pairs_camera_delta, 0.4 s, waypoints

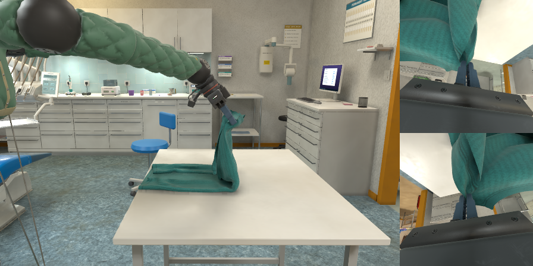R 113 -43 1043, 58 80 14, 4 -20 98, 4. L 120 -90 1283, 59 80 14, 4 -20 98, 4. Base. Camera 1228, 0 -98 -20

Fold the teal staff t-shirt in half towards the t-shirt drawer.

R: position x=+4 y=+0 z=+1 rotation rx=-0.1 ry=+0.0 rz=+0.0 grip=-4 | L: position x=+5 y=+0 z=+2 rotation rx=+0.1 ry=+0.0 rz=+0.0 grip=+2 | base forward=-3 left=-2 turn_left=+0.0
